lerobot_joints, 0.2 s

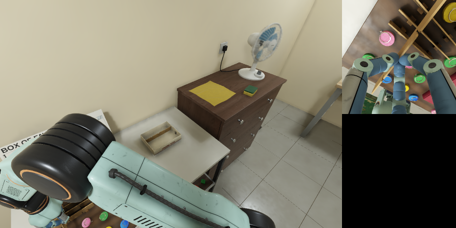R joints -40 48 86 -3 43 121, 434 375 95, 0 1 -100, 20 -98 -1, 0, tips 0 -9 147, 6 5 146, -6 5 146. Torso joints 318. Base. Camera 36 160 779, 61 -46 -65, -60 -80 0
{"j1.pos": -40.1, "j2.pos": 47.5, "j3.pos": 86.1, "j4.pos": -3.5, "j5.pos": 42.8, "j6.pos": 120.9, "grip.pos": 0, "thumb_x.pos": 0.0, "thumb_y.pos": -8.6, "thumb_z.pos": 146.6, "index_x.pos": 5.9, "index_y.pos": 5.1, "index_z.pos": 146.1, "middle_x.pos": -6.3, "middle_y.pos": 4.6, "middle_z.pos": 145.9, "t1.pos": 318.1, "forward.pos": 0.0, "left.pos": 0.0, "turn_left.pos": 0.0}

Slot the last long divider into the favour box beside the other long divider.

{"j1.pos": -33.6, "j2.pos": 44.2, "j3.pos": 92.8, "j4.pos": -3.1, "j5.pos": 39.3, "j6.pos": 104.2, "grip.pos": 3, "thumb_x.pos": 0.0, "thumb_y.pos": 7.6, "thumb_z.pos": 137.8, "index_x.pos": -10.9, "index_y.pos": -6.7, "index_z.pos": 134.4, "middle_x.pos": 9.5, "middle_y.pos": -6.3, "middle_z.pos": 134.4, "t1.pos": 318.1, "forward.pos": -0.2, "left.pos": 0.2, "turn_left.pos": 0.0}
